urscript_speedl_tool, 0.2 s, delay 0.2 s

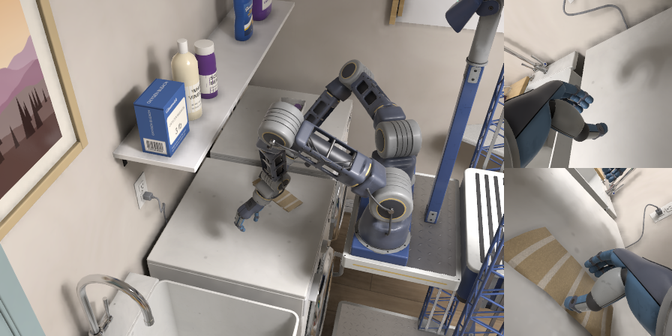R 79 1350 1495, -4 100 -4, -76 -5 -65, 59, tips 13 4 104, 18 75 105, 3 75 105, -10 75 102. L -31 1254 1223, 5 99 12, 92 -9 39, 40, tips 12 -13 104, 17 -66 105, 4 -65 105, -11 -66 102. Camera 1377, -1 64 77, 100 1 0

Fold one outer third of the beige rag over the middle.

speedl(in_tool([0.002, 0.003, 0.029, 0.00, 0.00, 0.00]), a=5) # right
rq_move(69) # right
set_thumb([0.000, 0.000, 0.000]) # right
set_index([0.000, 0.000, 0.000]) # right
set_middle([0.000, 0.000, 0.000]) # right
set_ring([0.000, 0.000, 0.000]) # right
speedl(in_tool([0.000, 0.000, 0.000, 0.00, 0.00, 0.00]), a=5) # left
rq_move(129) # left
set_thumb([0.000, 0.000, 0.000]) # left
set_index([0.000, 0.000, 0.000]) # left
set_middle([0.000, 0.000, 0.000]) # left
set_ring([0.000, 0.000, 0.000]) # left
